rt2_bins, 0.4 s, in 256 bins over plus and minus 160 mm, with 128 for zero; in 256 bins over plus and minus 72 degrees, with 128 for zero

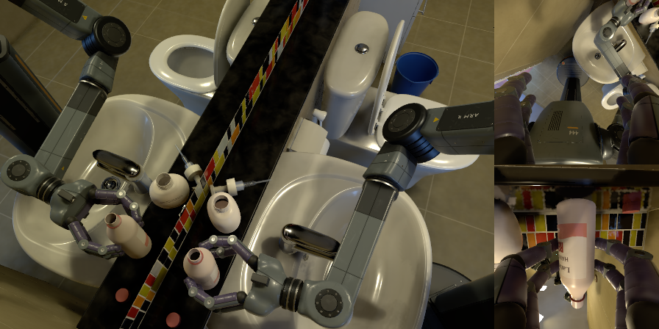R 699 -363 94, 75 -63 -21, 65 76 0, 54, tips 22 -36 175, 22 37 176, -22 37 175, -22 -36 175. L 367 -52 523, 0 0 -100, 0 -100 0, 151, tips 22 88 176, 22 -88 176, -22 -88 176, -22 88 176. Camera 647 -156 856, -14 -46 -88, -93 37 -4

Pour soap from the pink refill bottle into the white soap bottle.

0 128 118 139 139 120 117 189 128 128 128 128 128 128 128 128 128 128 128 128 128 128 128 128 128 128 0 128 128 128 128 128 128 128 128 128 128 128 128
